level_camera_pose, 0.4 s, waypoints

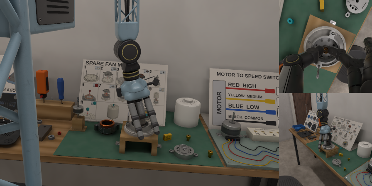R 26 397 850, 22 97 4, 30 -3 -95, 8, tips 0 -16 175, 30 99 175, 0 15 177, -30 103 173. Base. Camera 1285, 2 32 95, 100 -6 0
R507599462522597504530497405008t500500500i500500500m500500500r500500500 B500500500

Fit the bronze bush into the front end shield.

R507599462523597504530496405008t500499500m500501501r500501499
